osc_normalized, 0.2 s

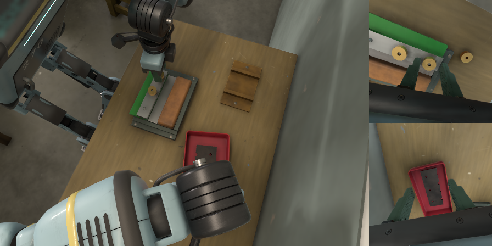R 622 -253 159, 0 0 -100, -97 -24 0, 63. L 407 50 61, 0 0 -100, -14 99 0, 36. Base. Camera 597 -279 663, -12 32 -94, 94 33 0

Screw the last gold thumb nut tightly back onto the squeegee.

[0.000, 0.000, 0.000, 0.000, 0.000, 0.000, -0.14, -0.027, 0.076, 0.092, -0.001, -0.001, 0.140, 0.34, 0.000, 0.000, 0.000]
